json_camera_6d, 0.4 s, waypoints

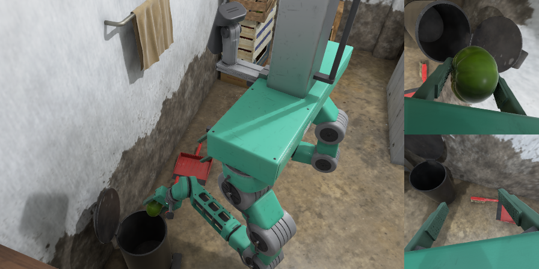R -3 77 1537, -71 47 53, -12 -81 57, 104. L -216 316 1372, -67 46 59, -73 -55 -40, 72. Base. Camera 1758, -1 -72 -70
{"right": {"position": [-0.003, 0.077, 1.537], "rotation": [-0.695, -0.340, -0.633, -0.119, -0.815, 0.567], "gripper": 0.104}, "left": {"position": [-0.216, 0.316, 1.372], "rotation": [-0.139, 0.695, -0.705, -0.732, -0.552, -0.400], "gripper": 0.072}, "base": [0.000, 0.000, 0.000]}

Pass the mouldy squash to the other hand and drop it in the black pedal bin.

{"right": {"position": [-0.003, 0.077, 1.537], "rotation": [-0.695, -0.340, -0.634, -0.119, -0.814, 0.568], "gripper": 0.104}, "left": {"position": [-0.285, 0.411, 1.477], "rotation": [-0.109, 0.695, -0.711, -0.781, -0.503, -0.371], "gripper": 0.062}, "base": [0.000, 0.000, 0.000]}
